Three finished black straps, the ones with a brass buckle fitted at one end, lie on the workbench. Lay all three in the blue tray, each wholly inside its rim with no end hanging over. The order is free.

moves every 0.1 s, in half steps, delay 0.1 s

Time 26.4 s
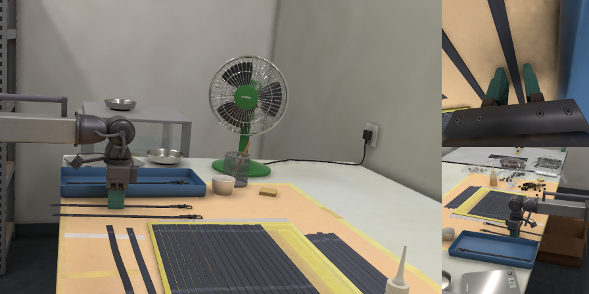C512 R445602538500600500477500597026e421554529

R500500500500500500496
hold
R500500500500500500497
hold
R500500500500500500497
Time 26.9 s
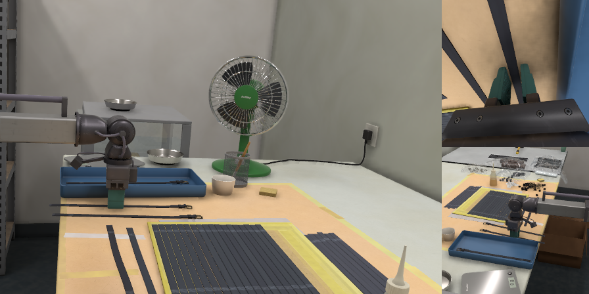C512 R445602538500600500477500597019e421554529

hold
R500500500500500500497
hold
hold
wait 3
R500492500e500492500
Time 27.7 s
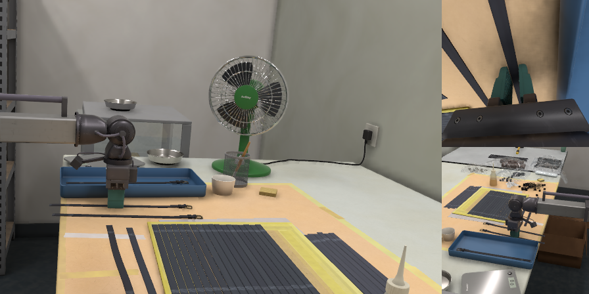C512 R445602538500600500477500597014e421554529

R500480500e500478500
R500464500e500466500
R500452500e500458500
R500442500e500454500
R500440500e500454500
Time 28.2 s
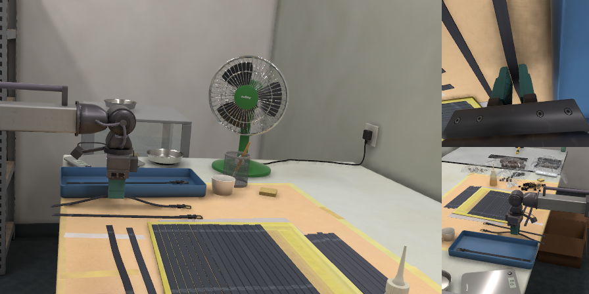C512 R445595538500600500477500597014e421547529

R502440501e500454500
R500442500e500454500
R500440500e500454500
R500442500e500456500
R500442500e500456500
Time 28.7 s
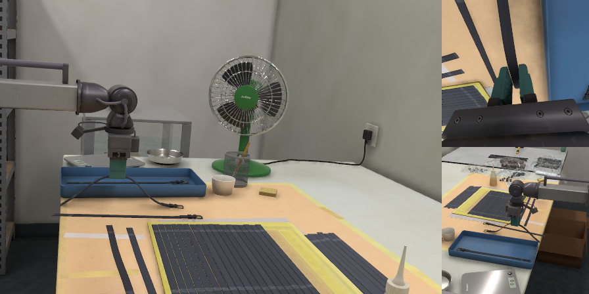C512 R445582538500600500477500597014e421535529

R500440500e500454500
R500442500e500454500
R500442500e500456500
R500444500e500456500
R500452500e500454500
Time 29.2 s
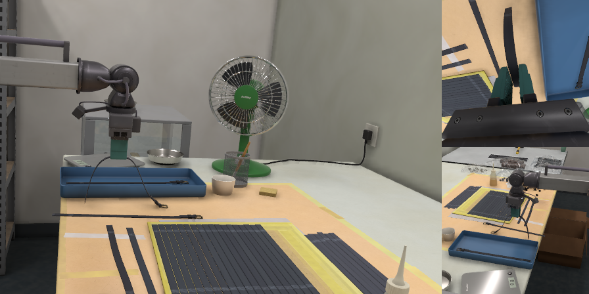C512 R445570538500600500477500597014e421522529

R500466500e500466500
hold
hold
hold
hold
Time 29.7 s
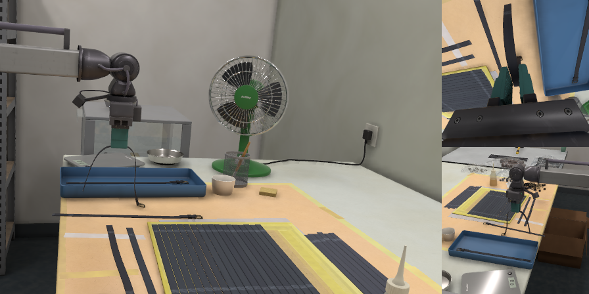C512 R445564538500600500477500597014e421515529

hold
hold
hold
hold
hold
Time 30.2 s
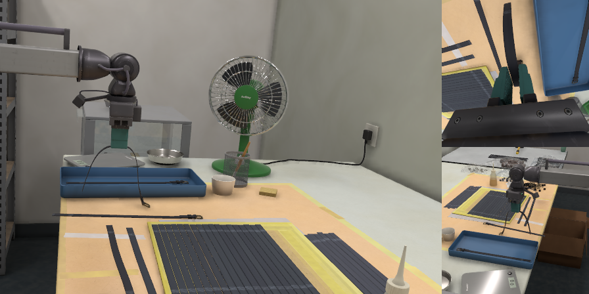C512 R445564538500600500477500597014e421515529

hold
hold
hold
hold
hold
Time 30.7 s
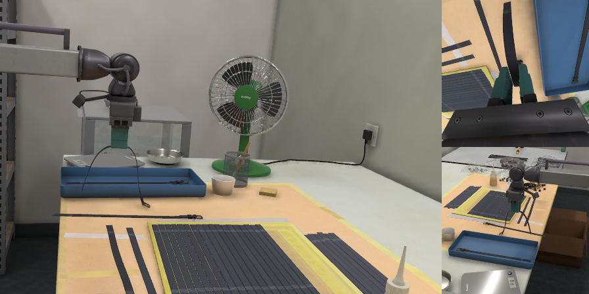C512 R445564538500600500477500597014e421515529

hold
hold
R500500500503500490500
R500498500504500480500
R498496499505500472500
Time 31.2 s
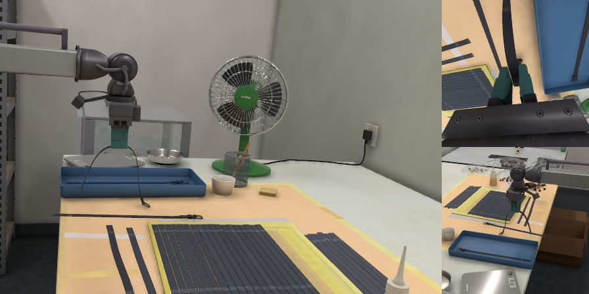C512 R445564538504600501477500597014e420515529

R500492500507500466500
R500486500510498463500
R499482502510496463500
R501478504510496463500
R505474512510498463500
